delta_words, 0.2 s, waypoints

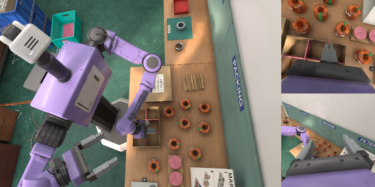R -202 584 44, 81 29 51, 58 -29 -76, 94. L -107 1068 170, 59 80 -1, -1 0 -100, 2. Base. Camera 1165, -15 92 35, 99 16 0

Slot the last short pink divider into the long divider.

R right 1 up 1 L down 15 tipright 3 close 2 B500500500
